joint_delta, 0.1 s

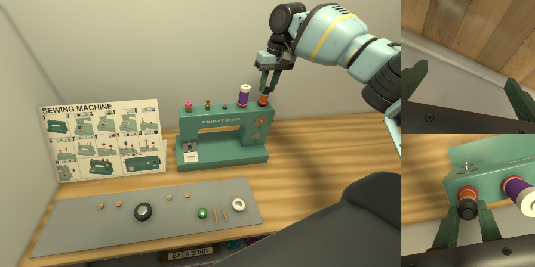R joints 117 49 -88 59 91 -100 24, 583 -458 1087, 0 1 -100, 24 97 1, 26. L joints 3 7 0 32 2 -15 90, 46 355 372, 3 12 -99, -100 1 -3, 110. Torso joints 467. Base. Head -22 43. Camera 151 -31 1390, 68 -27 -68, -38 -93 0

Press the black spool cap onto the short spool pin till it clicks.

R489503501505498510502491 B500500500
